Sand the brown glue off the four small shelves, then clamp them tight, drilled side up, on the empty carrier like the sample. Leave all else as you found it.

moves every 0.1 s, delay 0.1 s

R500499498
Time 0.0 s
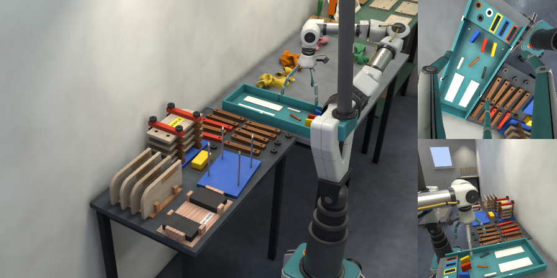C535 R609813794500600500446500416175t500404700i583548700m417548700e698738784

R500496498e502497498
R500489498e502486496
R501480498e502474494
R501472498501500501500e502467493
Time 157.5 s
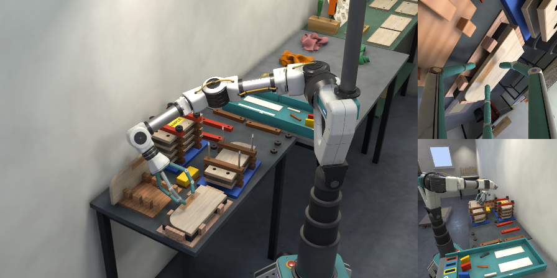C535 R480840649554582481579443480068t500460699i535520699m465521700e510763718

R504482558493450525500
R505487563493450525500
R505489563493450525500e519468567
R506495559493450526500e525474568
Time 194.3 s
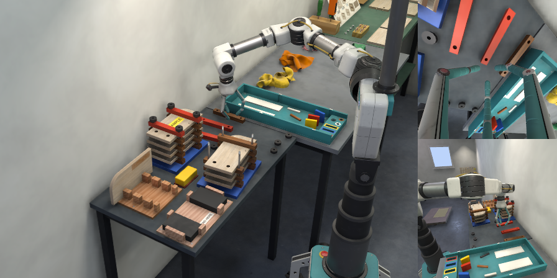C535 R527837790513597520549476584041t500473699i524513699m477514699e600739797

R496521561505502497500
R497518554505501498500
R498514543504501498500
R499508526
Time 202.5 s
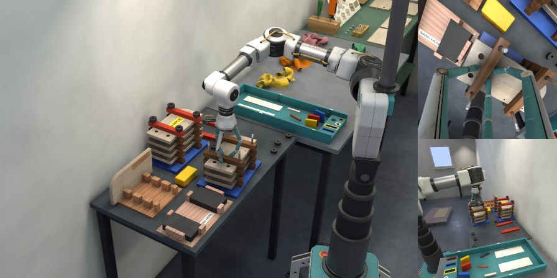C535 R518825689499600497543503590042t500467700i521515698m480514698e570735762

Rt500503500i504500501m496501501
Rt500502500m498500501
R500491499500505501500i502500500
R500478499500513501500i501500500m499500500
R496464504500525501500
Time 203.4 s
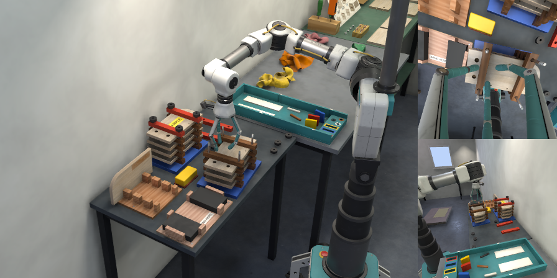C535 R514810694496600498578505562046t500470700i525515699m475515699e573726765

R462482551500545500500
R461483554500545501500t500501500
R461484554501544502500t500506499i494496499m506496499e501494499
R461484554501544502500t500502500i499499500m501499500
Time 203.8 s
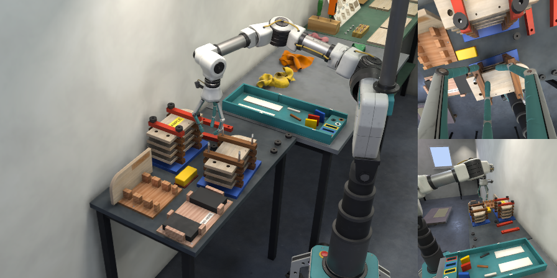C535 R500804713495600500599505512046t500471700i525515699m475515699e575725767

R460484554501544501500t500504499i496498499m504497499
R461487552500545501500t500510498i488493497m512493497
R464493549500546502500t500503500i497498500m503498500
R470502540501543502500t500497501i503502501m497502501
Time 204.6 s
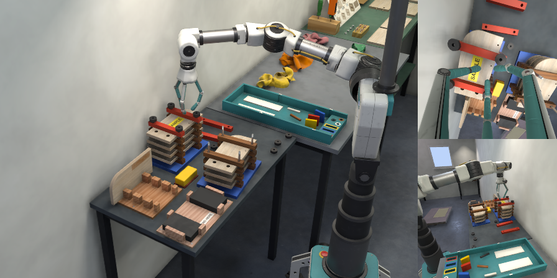C535 R478803742496600505567507426037t500475699i521512699m479512699e569729758

hold
hold
B501500501
B507502510
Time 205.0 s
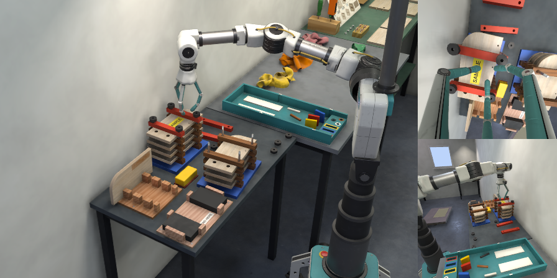C535 R478803742495600506565507424037t500475699i521512699m479512699e569729758

B519506525
B532510542
B541514554
B546517562
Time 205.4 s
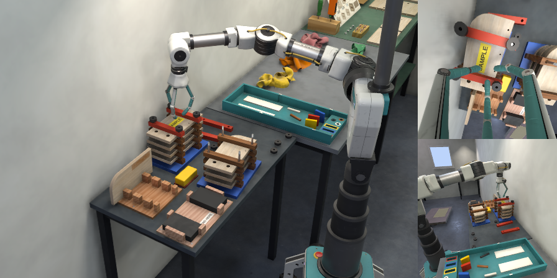C535 R462803725495600505572507431037t500475699i521513699m479512699e546729745

B547517563
B544515558
B536512548
R503498503 B525508534
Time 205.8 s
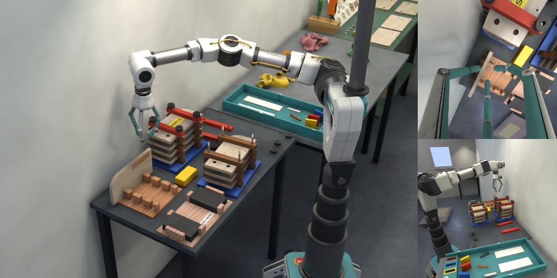C535 R434804684494600505583507445037t500475699i521513699m479512699e515729722

B512503516
hold
hold
hold
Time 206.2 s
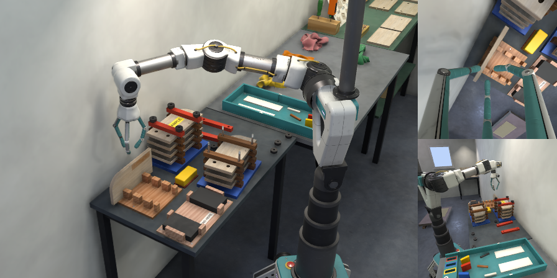C535 R429803675494600504586507449037t500475699i521513699m479512699e510729720

hold
hold
hold
hold
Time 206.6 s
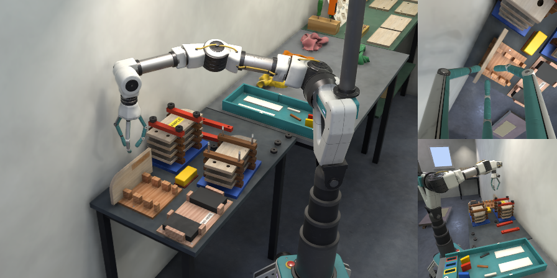C535 R429804675494600504586507449037t500475699i521513699m479512699e510729719

hold
hold
R501509501
R500520502
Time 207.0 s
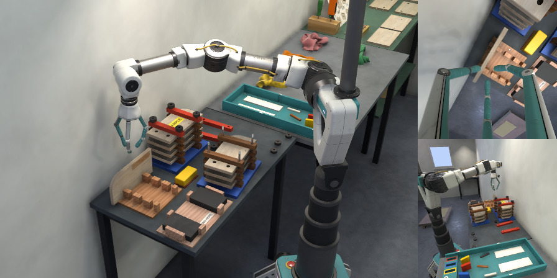C535 R429803675494600504586507449037t500475699i521513699m479512699e510729719

R500531503500501500500
R499535504
R500535504
R499531503
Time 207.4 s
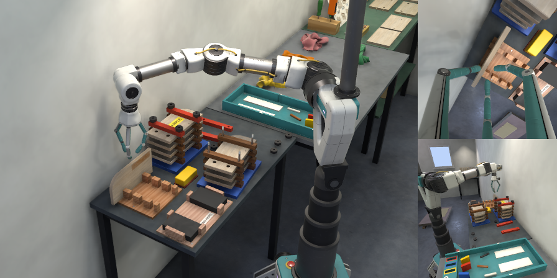C535 R428814676494600504585507448037t500475699i521513699m479512699e509735720

R500520502
hold
hold
R502499499500501500500
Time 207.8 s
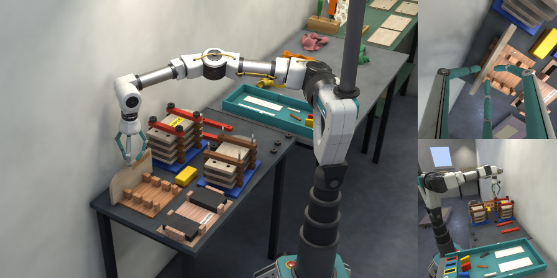C535 R427821677494600504585507448037t500475699i521513699m479512699e509738720

hold
hold
R502505498
R502513497
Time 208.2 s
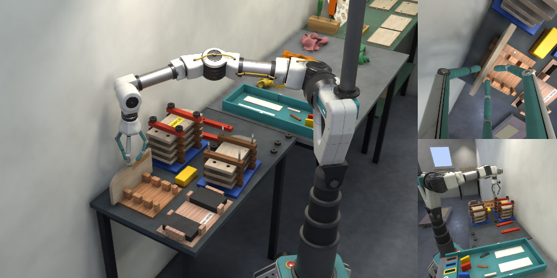C535 R427821677494600504585507447037t500475699i521513699m479512699e509739719

R502521497
R501525497t500502500i498499500m502499500
R501522498t500508500i494496500m507496500
R501516499t500511500i490494500m510494500
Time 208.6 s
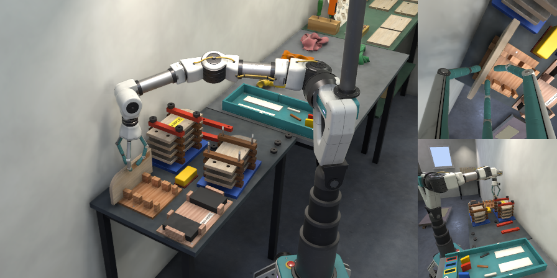C535 R427829676494600504585507447035t500476699i521512699m480512699e508743718

R501509499t500511500i491494500m509495500
Rt500508497i489494496m511494496
Rt500523490i473484486m527483486
Rt500537481i459474473m541474473
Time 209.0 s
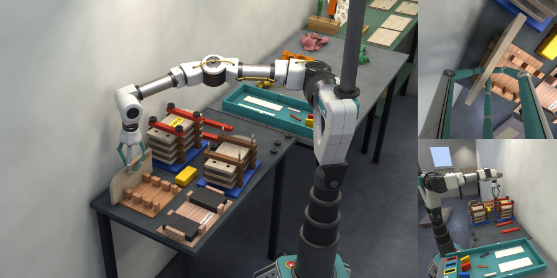C535 R427832676494600504585507447015t500484699i510508698m490508698e508745718

Rt500539480i465474476m535474476
Rt500542479i465471475m535470475
R502495500t500539482i461472473m539471473
R502492500
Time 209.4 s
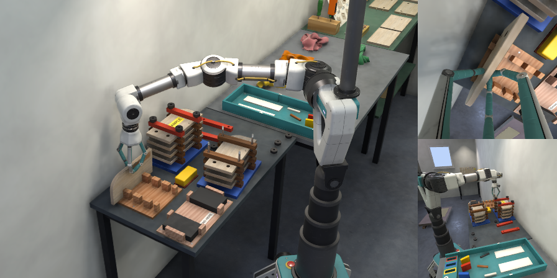C535 R427833676494600504585507447008t500487697i504508696m496508696e508745718

R501484500499500499500
R502476499
R505471496498500498500
R511471493497500496500
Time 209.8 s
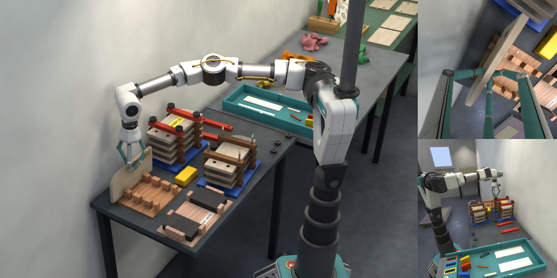C535 R427828676495600503585505447008t500487697i504508696m497508696e509742718

R522475486495500492500
R534480478493500489500m539471472
R546487470492500486500i460471472
R552492467490500484500
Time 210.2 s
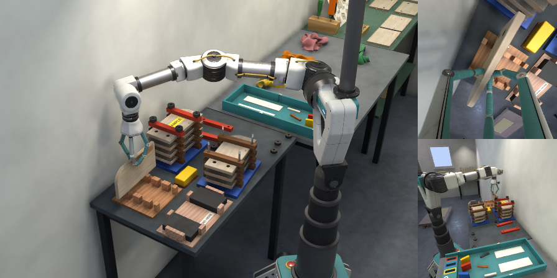C535 R436821671505600497585494447008t500487697i504508696m497508696e509740721

R556495465490500483500
R558496465489500483500
R558495464489500483500
R558496464489500483500e501515509
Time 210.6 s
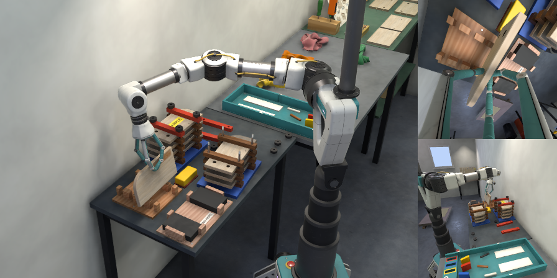C535 R456819658524596485582472449008t500487697i504508696m497508696e509743725

R557497463489500482500e502517506
R556498464489500482500
R552502467489500483500
R546508471490500484500
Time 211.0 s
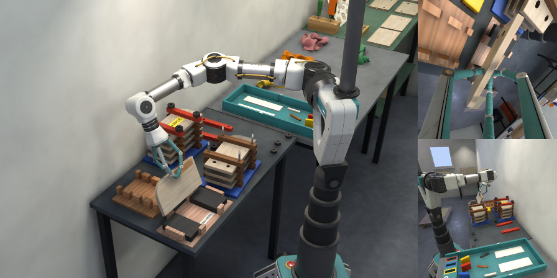C535 R477818645543586473573449454008t500487697i504508696m497508696e510749728

R534516479491500485500
R522521486492500488500
R511516493495500492500
R505507497497500496500
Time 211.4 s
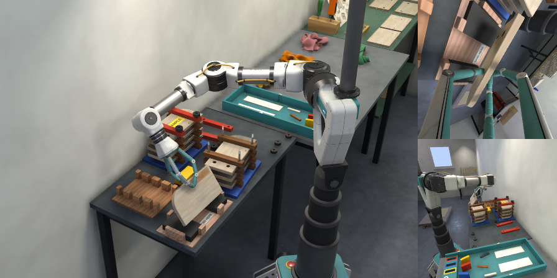C535 R489824638556575465563434460008t500487697i504508696m497508696e511759727

hold
hold
hold
R500502499502499499500t500537483i463473474m536473474
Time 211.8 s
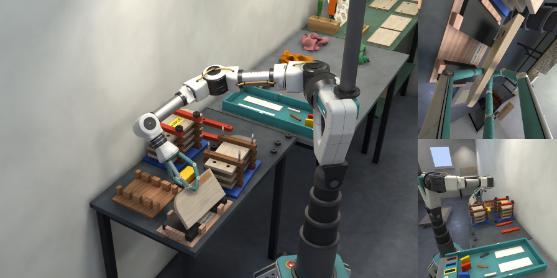C535 R490825638558573464562432461008t500487697i504508696m497508696e511760727

R500506499504499497500t500534485i466475478m533474478
R501509498505499496500t500532487i469476480m531476480
R501512497505499497500t500524491i476482487m523482487
R501511498t500508497i492494496m508494496
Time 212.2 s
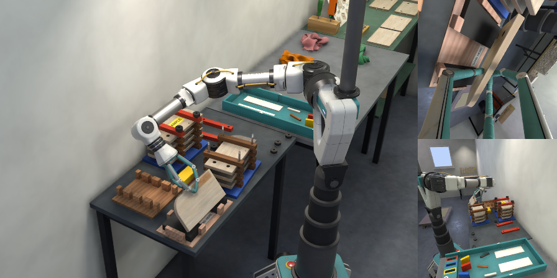C535 R489828638561573468560431459008t500486697i504507696m497508696e510761722

R500510499t500500499i500501500m500501500
R499507501t500500499i500501500m499501500
R498507502t500501500
R498507501t500501500i500500499
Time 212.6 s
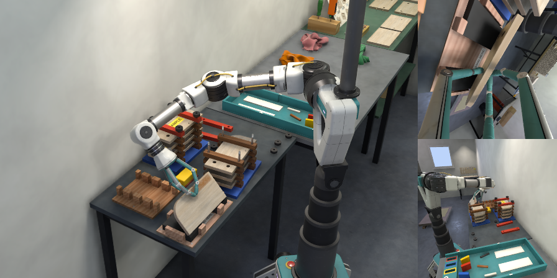C535 R489831638561573469560432458013t500483697i506509697m495509697e510763720

R499506501t500499500i502501500m499501500
R500506500t500493500i510503501m490504501
R500505500t500495501i508502502m491502502
R501506499t500490501i512504502m487503502
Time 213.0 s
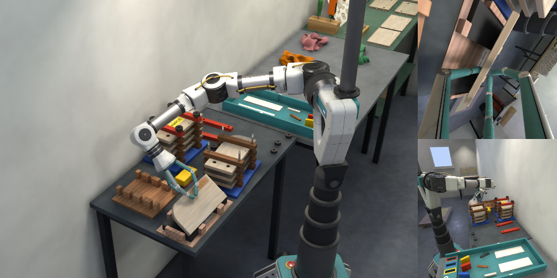C535 R488834638562573469560432458027t500475699i513511698m487512698e510764719

R501506499i508502501m491501501
R502507499t500491500i510503501m490503501
R502507499t500495500
R502508499t500494500i507503501m493503501
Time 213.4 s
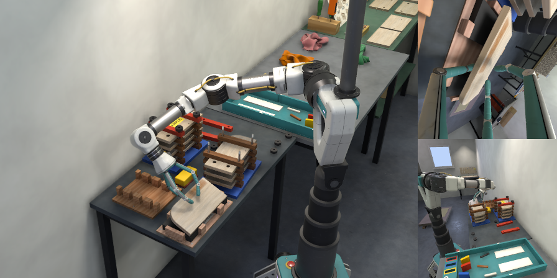C535 R488837638562573469560432458049t500463700i524514699m476514699e510766718

R502509499t500495499i506503500m494503500
R502510498t500496499i505503500m495503500
R503510498t500496500i505503500m495503500
R503510498t500498500m496502500
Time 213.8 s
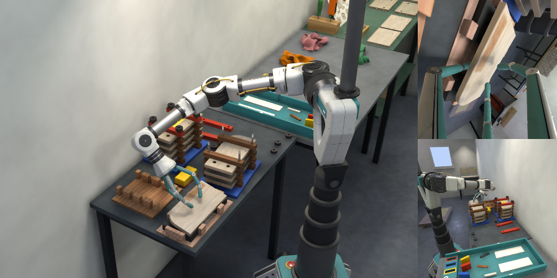C535 R488841638562573469560432458064t500455699i531518699m470518700e511768717

R503511498t500501500
R504511498t500503500
R503511498t500505500
R501509500t500506500
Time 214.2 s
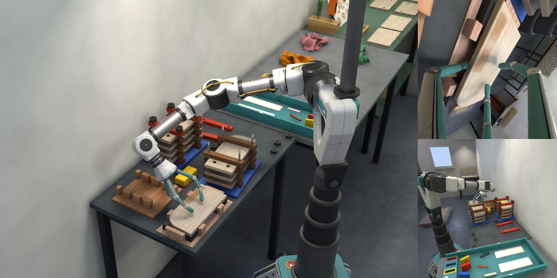C535 R489845638562573469560432458069t500453699i533519699m467519700e511770716

R497507502t500507500
R490504507t500506500
R483501511
R480499513t500501500
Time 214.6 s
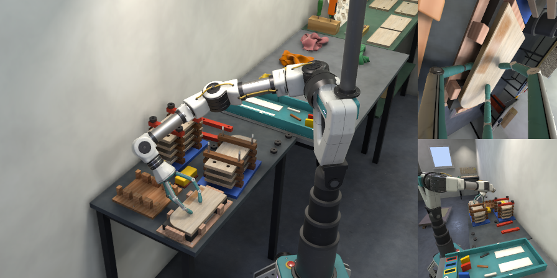C535 R486847640562573469560432458065t500461699i533519699m467521700e511771713

R482498511t500501500m500498500
R489498507
Rm500498500
hold
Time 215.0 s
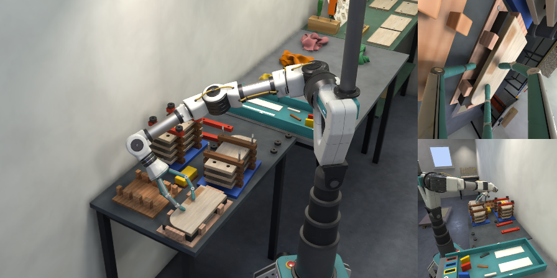C535 R480847642562573469560432458064t500461700i533519699m467520700e511772709

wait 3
Rm501498499
R502499500
hold
hold
Rm500499500
hold
Rm500499501
R501494502499495503500t500498500i502501500m498500501
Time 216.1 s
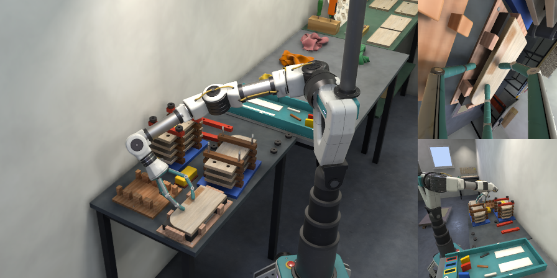C535 R480847643561573469560432458063t500461700i533519699m467519699e511772710

R502485505498487507500m497500501
R502476513496475513500i502501500m498501500
R502472524494465518500
R502475540493457523500m500501500
